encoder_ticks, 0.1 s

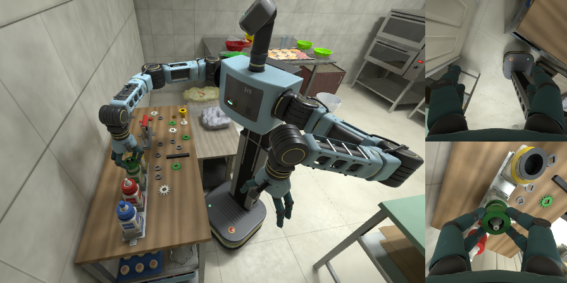R joints 89 26 -91 69 90 -88 -141, 573 -145 1033, 0 1 -100, -100 -6 0, 30, tips 19 -23 130, 19 23 131, -19 23 131, -19 -24 131. L joints 102 86 -85 125 -79 104 -50, 362 341 1140, 0 0 -100, 0 -100 0, 112, tips 19 66 131, 19 -66 131, -19 -66 131, -19 66 131. Torso joints 781. Base. Camera 685 458 1628, -51 -55 -66, -76 65 5
3061,2349,1012,2835,3072,1048,449,30,19,-23,130,19,23,131,-19,23,131,-19,-24,131,3214,3027,1085,3465,1149,3232,1478,112,19,66,131,19,-66,131,-19,-66,131,-19,66,131,781,0,0,2048

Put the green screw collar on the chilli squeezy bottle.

3053,2350,1010,2835,3068,1055,449,15,18,-10,126,19,0,122,-19,0,122,-19,-1,122,3214,3027,1085,3465,1149,3232,1478,112,19,66,131,19,-66,131,-19,-66,131,-19,66,131,781,0,0,2048
